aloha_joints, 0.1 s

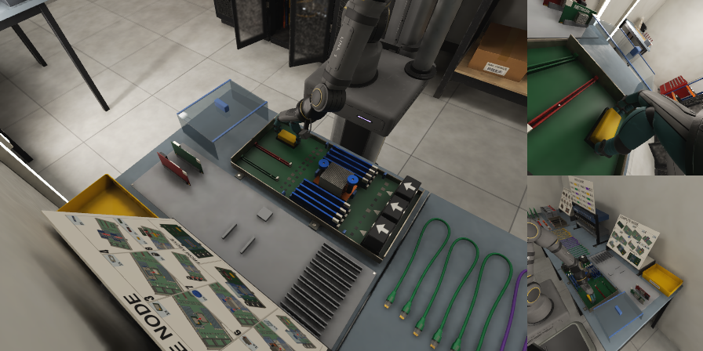R joints -37 24 -24 138 -43 39 142, 327 -45 27, -2 0 -100, 0 -100 0, 54, tips 12 5 105, 18 71 105, 4 72 105. Torso joints 548. Base. Camera 822 309 684, -42 -40 -81, -63 77 -5
[-0.652, 0.414, -0.423, 2.417, -0.758, 0.687, 2.486, 0.67, 0.012, 0.005, 0.105, 0.018, 0.071, 0.105, 0.004, 0.072, 0.105, 0.548, 0.000, 0.000, 0.000]

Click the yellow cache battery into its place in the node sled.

[-0.660, 0.366, -0.426, 2.429, -0.758, 0.714, 2.477, 0.49, 0.015, 0.037, 0.099, 0.017, 0.053, 0.103, 0.003, 0.060, 0.103, 0.548, 0.000, 0.000, 0.000]
